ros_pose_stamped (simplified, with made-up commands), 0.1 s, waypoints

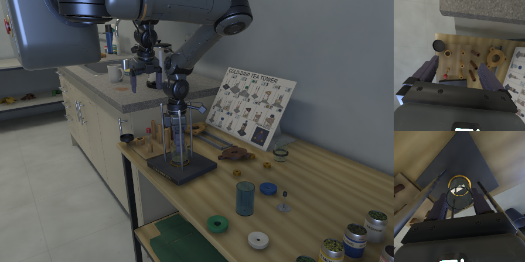R 343 -26 855, 0 0 -100, -37 -93 0, 57. L 355 248 1008, 1 21 -98, 100 -9 0, 94. Base. Camera -133 -895 1312, 50 78 -38, 84 -55 -2
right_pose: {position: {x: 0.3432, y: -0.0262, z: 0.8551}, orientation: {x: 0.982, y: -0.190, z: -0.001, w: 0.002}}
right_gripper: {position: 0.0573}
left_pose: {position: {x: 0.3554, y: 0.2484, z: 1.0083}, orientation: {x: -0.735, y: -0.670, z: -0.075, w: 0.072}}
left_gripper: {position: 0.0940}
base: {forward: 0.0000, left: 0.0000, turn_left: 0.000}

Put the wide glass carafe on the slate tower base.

right_pose: {position: {x: 0.3429, y: -0.0269, z: 0.8516}, orientation: {x: 0.981, y: -0.192, z: -0.001, w: 0.001}}
right_gripper: {position: 0.0530}
left_pose: {position: {x: 0.3551, y: 0.2483, z: 1.0086}, orientation: {x: -0.737, y: -0.668, z: -0.078, w: 0.069}}
base: {forward: 0.0006, left: 0.0004, turn_left: 0.000}
